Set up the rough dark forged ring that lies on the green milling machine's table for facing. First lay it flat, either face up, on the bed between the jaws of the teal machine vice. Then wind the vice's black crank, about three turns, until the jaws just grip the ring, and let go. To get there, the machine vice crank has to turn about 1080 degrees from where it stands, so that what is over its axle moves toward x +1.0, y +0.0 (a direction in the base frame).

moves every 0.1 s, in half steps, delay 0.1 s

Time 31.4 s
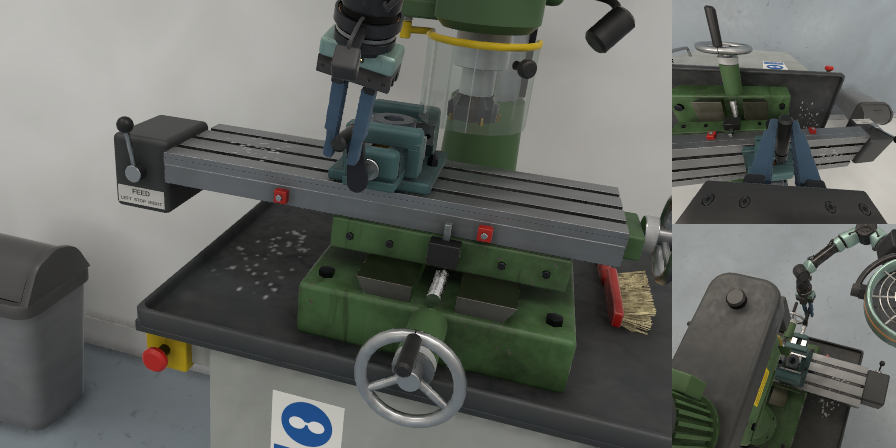C524 R509562434492595532406482530018e446481388

R574538476499500497504
R561562482
R542580487
R522590494e522552537
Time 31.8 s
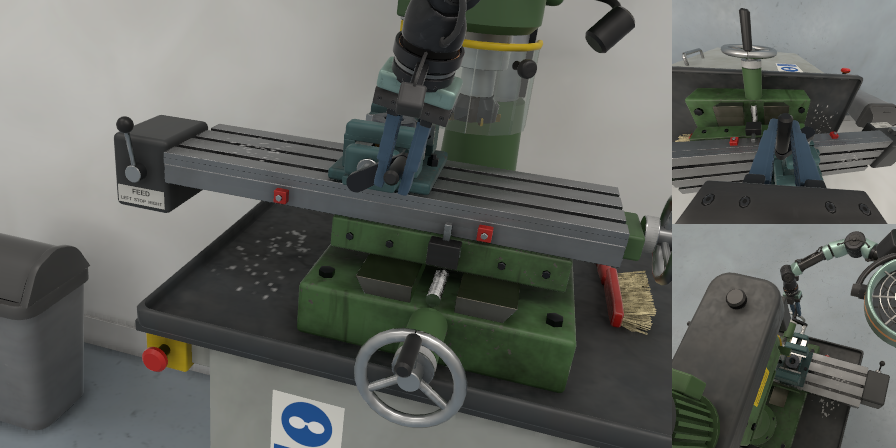C524 R521571430492595532406482530018e454488396

R498594499499500497506e509546521
R478588506500500500504e491542505
R459578511500500500506e477536486
R444566516499500497504e467524469
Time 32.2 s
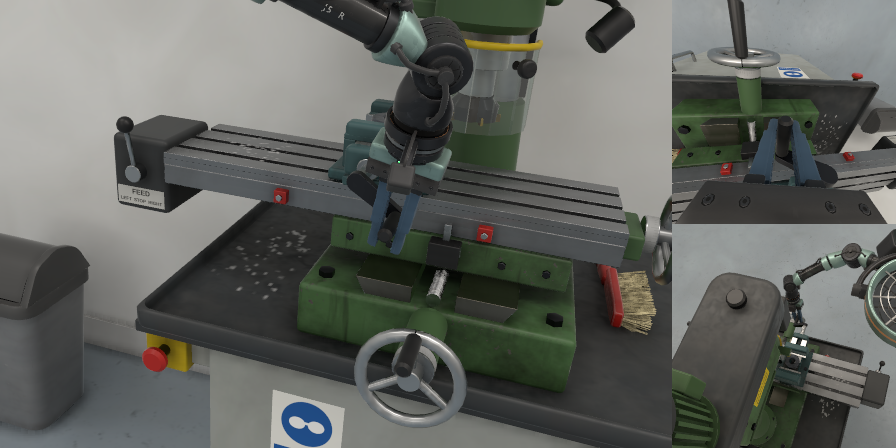C524 R519590431492594532406482530018e456499401

R432548520e460510460
R422528522e458496455
R417500524e459478453
R417474524e460466455
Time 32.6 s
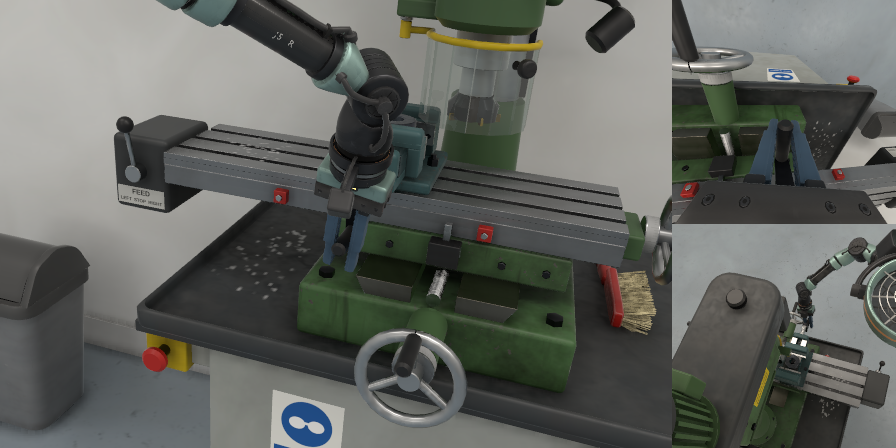C524 R505597435494595531406484530018e448500393

R429446521501500503506e463452459
R446426517501500503504e469444466
R470412509500500500500e478440476
R490406503e482440482
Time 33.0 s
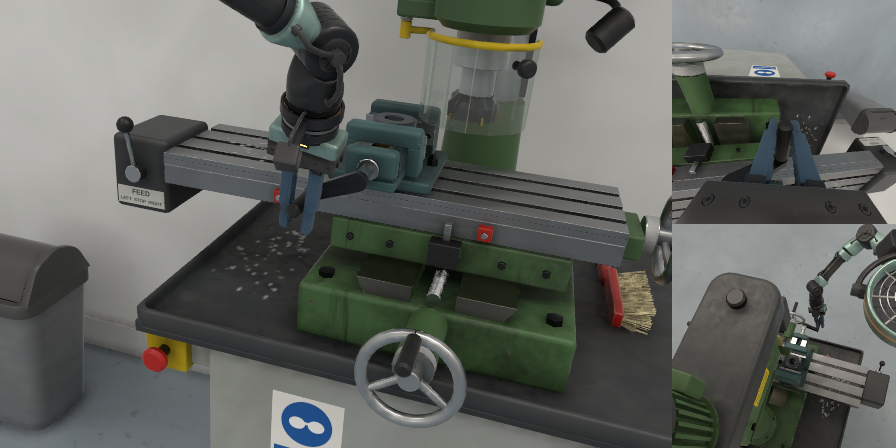C524 R492585439493595531406483530018e440491384

R515410495e495450491
R532418489499500502506
R552430484500500500504
R564446481501500498506
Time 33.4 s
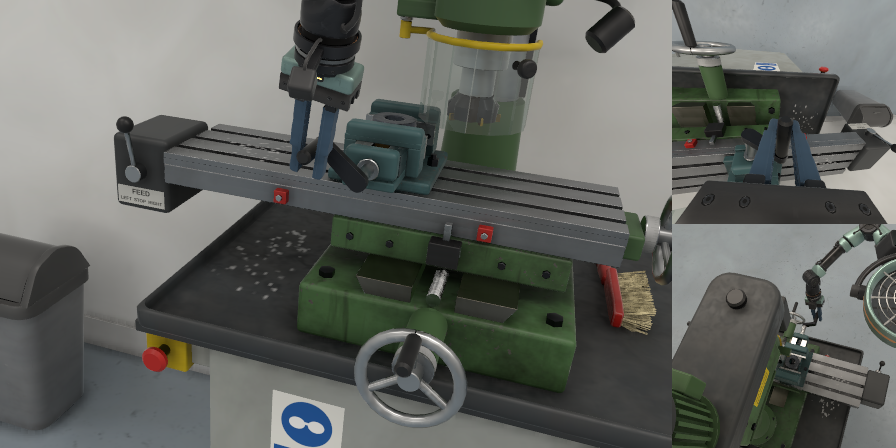C524 R498566437492595531406482530018e440480384

R576468477e540494529
R581492477
R581520477499500497504
R571548479
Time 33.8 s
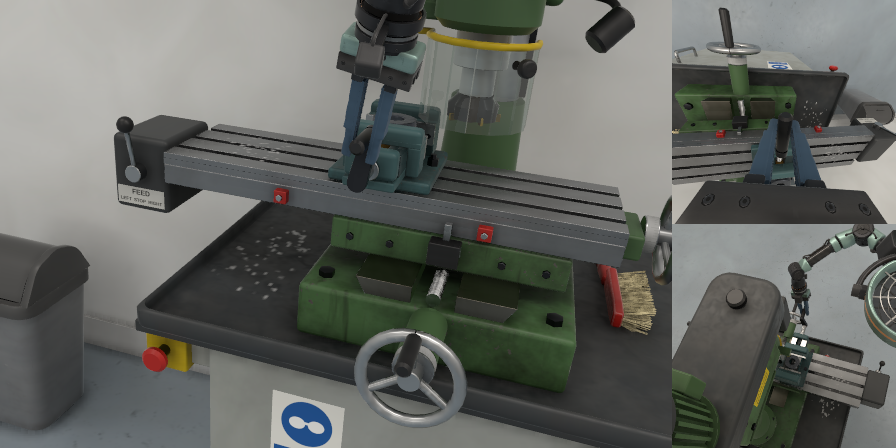C524 R512562433492595531406482530018e447480389

R554568483
R537582489e529552540
R515582495e518544531
R501568498e506536518
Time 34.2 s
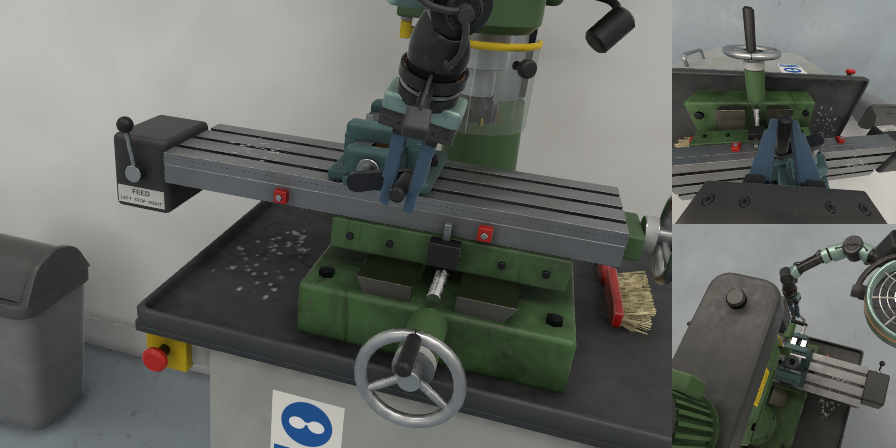C524 R522578429492595532406482530017e457493400

R494550500e500526506
R493532501e497516501
R497516501
R500506500
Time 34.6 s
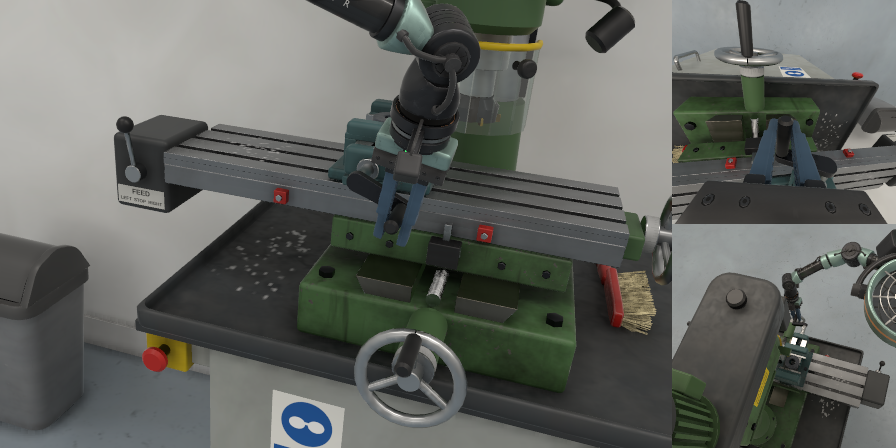C524 R521585430492595531406483530017e457497401

hold
hold
R500506500
R498510499
R497514501
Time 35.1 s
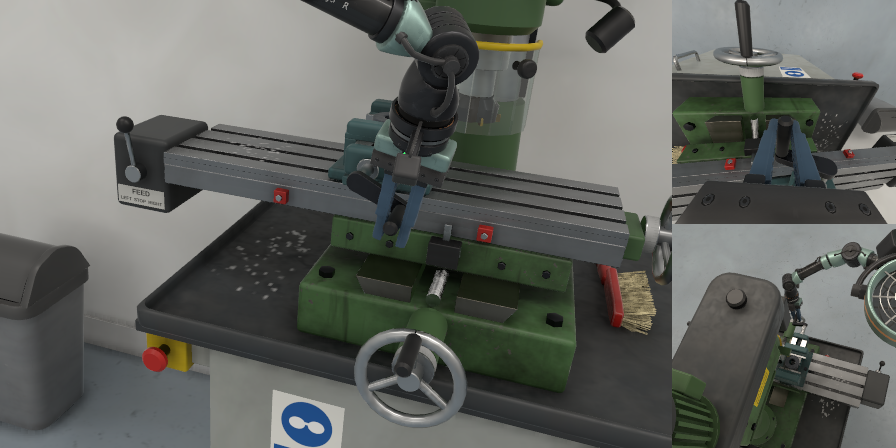C524 R521586430492595531406483530018e457497401

R496514500
R496514500
R496514500
R496514500
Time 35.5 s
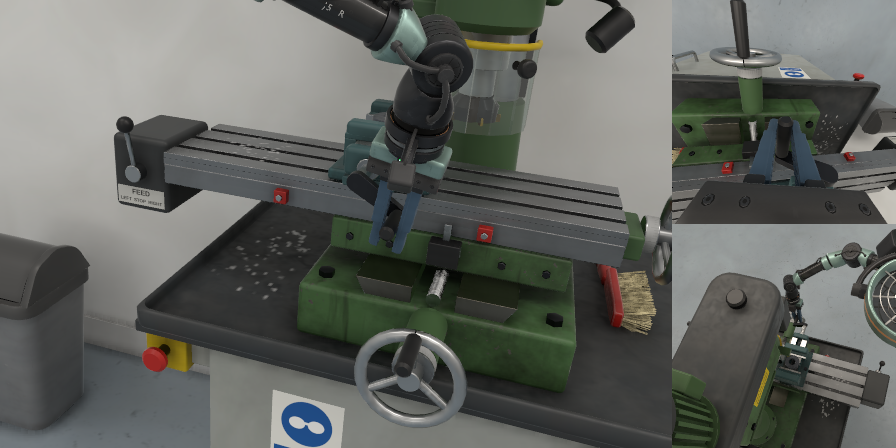C524 R520588430493595531406483530018e456498400

R496514500
R493514501
R493516501
R493516501
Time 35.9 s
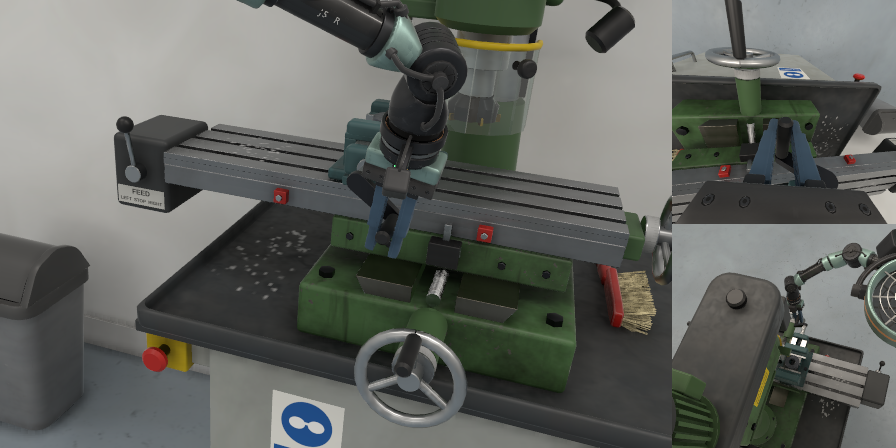C524 R519590430493595531406483530018e455499400

R493514501
R493514501
R490514503
R503500499
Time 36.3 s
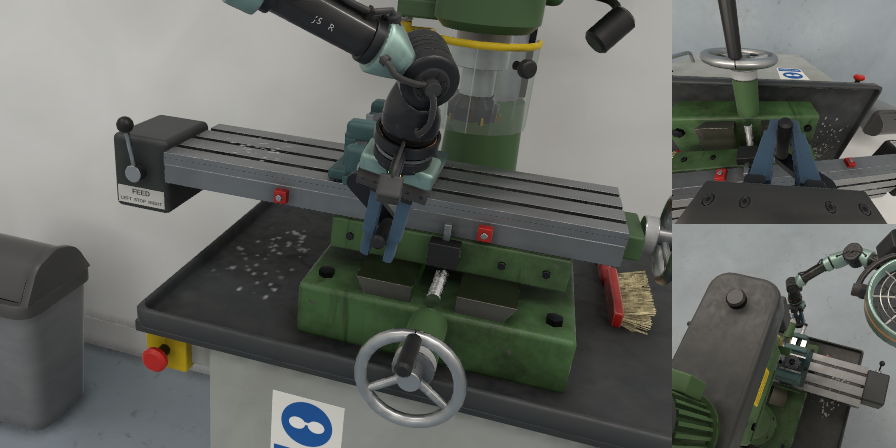C524 R518592431493595531406483530018e455500399

hold
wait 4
R500500500
hold
hold
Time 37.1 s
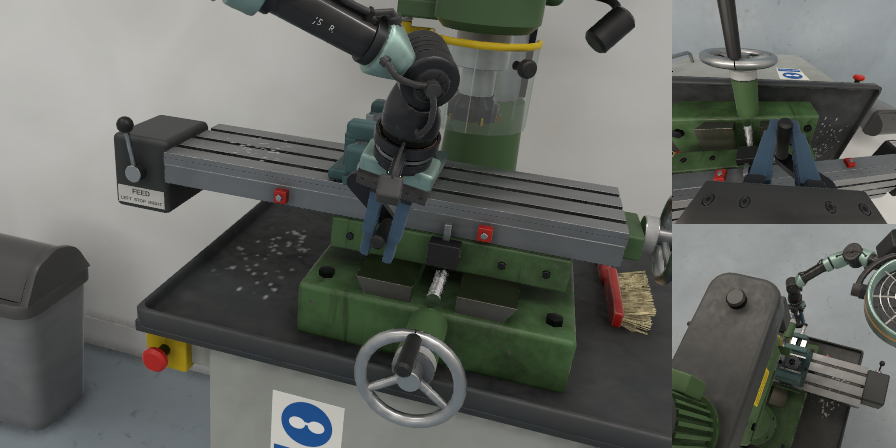C524 R518592431493595531406483530017e455500399

hold
R500500500500500500514
hold
hold
hold
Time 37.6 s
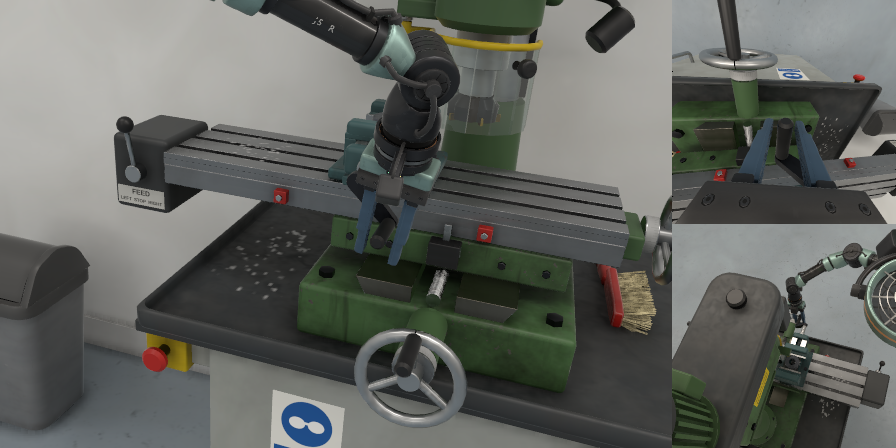C524 R518592431493595531406483530031e455500399

R501498498500500500506
R503486493
R505468483500500500511
R504448474
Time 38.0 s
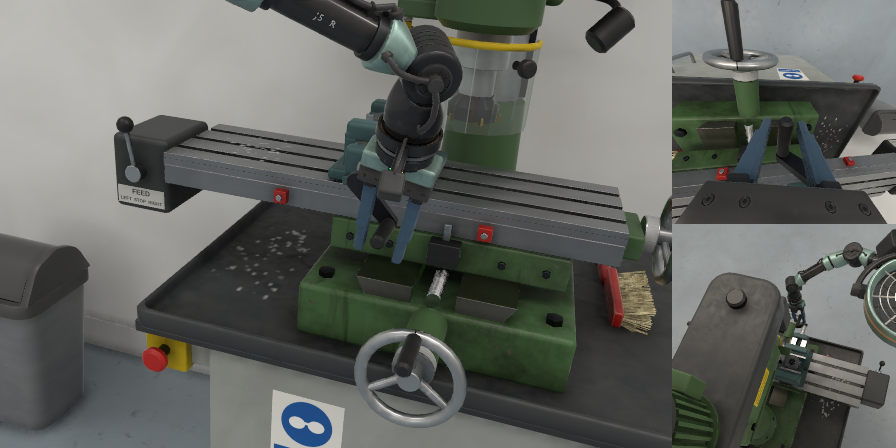C524 R518589430493595531406483530044e454500399

R505432467500500500511
R504428465e491458479
R502430468502500501504e492458482
R502446475
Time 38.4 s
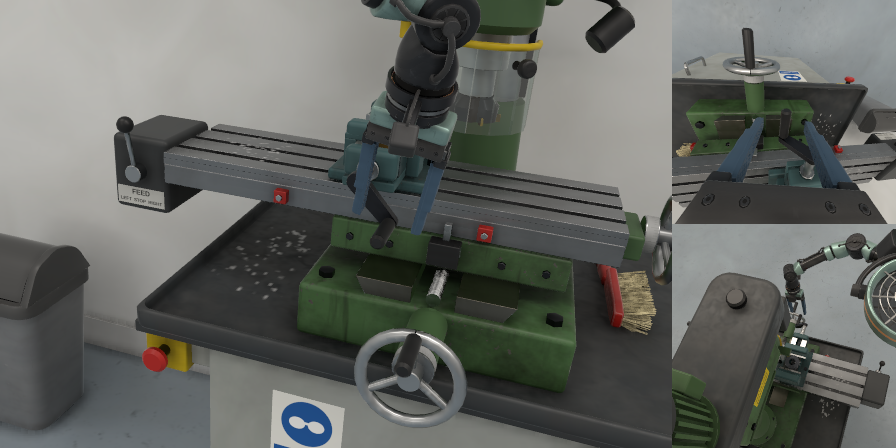C524 R519573422493595531406483530063e452490394

R501464483
R501482492
hold
R500500500
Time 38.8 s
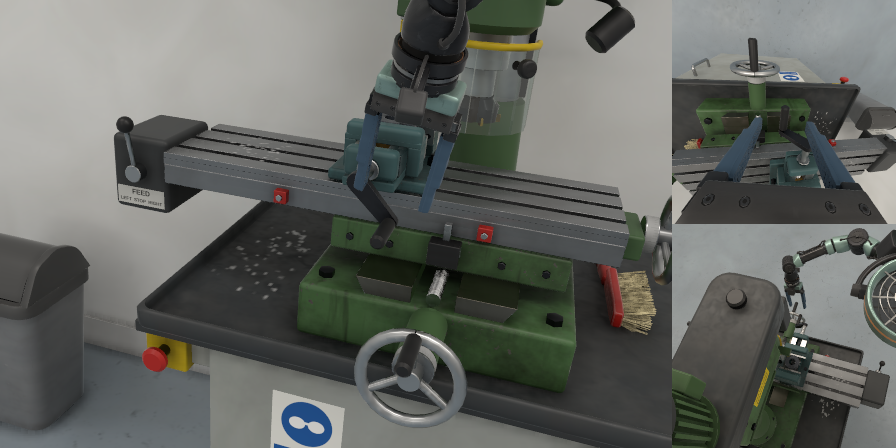C524 R519568419493595532406483530063e451488392

hold
hold
hold
hold
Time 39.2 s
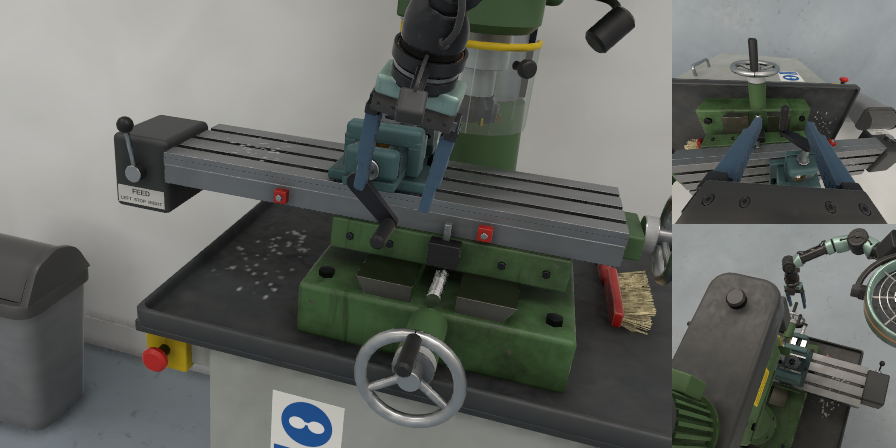C524 R519568419493595532406483530063e451488392

hold
hold
hold
hold
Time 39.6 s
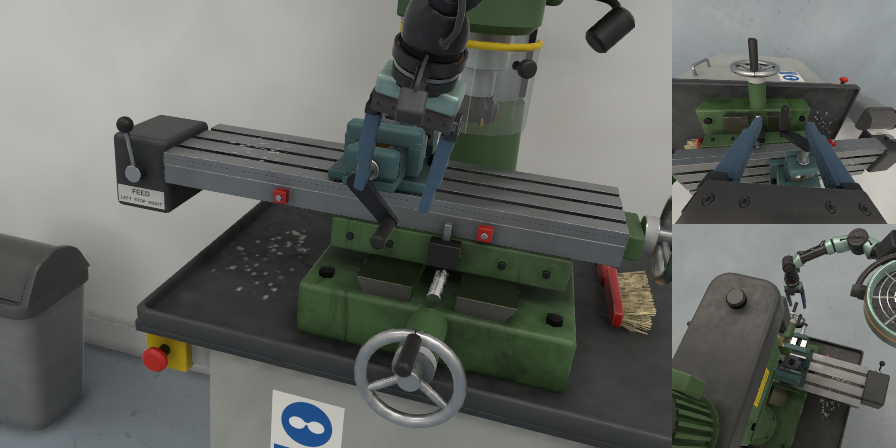C524 R519568419493595532406483530063e451488392

done
